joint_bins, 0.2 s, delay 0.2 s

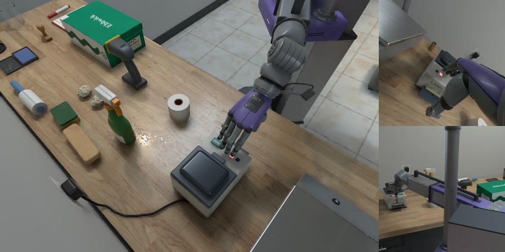R joints -69 93 158 -21 -52 31, 367 705 115, 10 10 -99, 70 70 14, 93, tips 15 -10 122, 21 103 119, 4 105 123, -13 105 119, -28 102 98. Torso joints 678. Camera 511 1017 643, 0 -57 -82, -100 4 -3

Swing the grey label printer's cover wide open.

129 128 132 128 129 127 255 128 128 128 128 128 128 128 128 128 128 128 128 128 128 128 128
